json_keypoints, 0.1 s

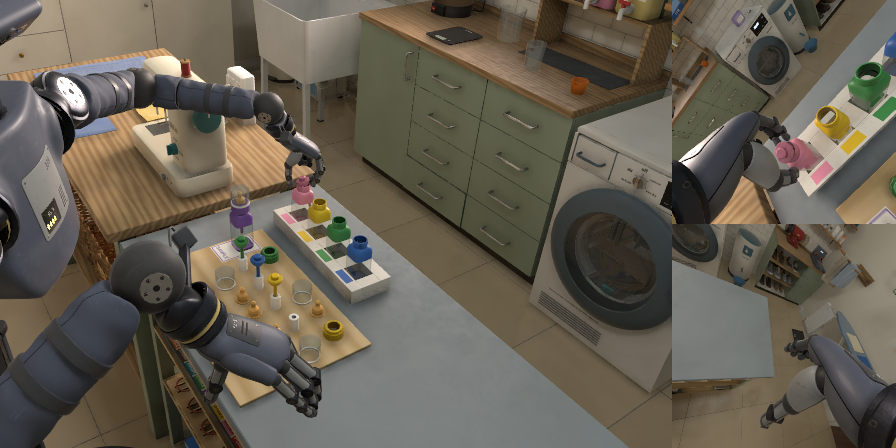R 472 -386 379, 0 0 -100, 100 0 0, 96, tips 15 -12 123, 21 106 124, 4 106 125, -13 107 122, -28 104 102. L 541 491 147, -12 0 -99, -96 -27 11, 41, tips 15 -17 124, 24 -75 125, 6 -71 122, -10 -41 62, -22 -40 55. Base. Camera 506 -902 987, 7 82 -57, 100 -6 4
{"right": {"points": [471.5, -386.4, 498.6, 413.7, -386.2, 378.5, 529.7, -386.2, 378.8], "thumb": [14.9, -12.0, 123.1], "index": [21.1, 105.6, 124.2], "middle": [3.9, 106.3, 125.3], "ring": [-12.5, 106.7, 121.6], "little": [-28.2, 104.4, 102.2]}, "left": {"points": [555.0, 490.9, 266.1, 511.6, 483.1, 150.4, 569.7, 499.3, 143.5], "thumb": [15.0, -17.2, 124.1], "index": [23.7, -75.2, 125.4], "middle": [5.9, -70.8, 122.1], "ring": [-9.9, -40.8, 62.4], "little": [-21.8, -40.2, 55.4]}, "base": [0.0, 0.0, 0.000]}

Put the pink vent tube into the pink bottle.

{"right": {"points": [474.1, -384.9, 498.1, 416.1, -384.9, 378.1, 532.1, -384.8, 378.1]}, "left": {"points": [556.1, 491.1, 256.4, 507.1, 481.4, 142.0, 572.5, 499.3, 133.0], "thumb": [15.2, -18.4, 124.2], "index": [23.7, -75.6, 125.5], "middle": [7.4, -88.8, 127.2], "ring": [-9.9, -41.0, 64.1], "little": [-20.9, -38.3, 57.9]}}
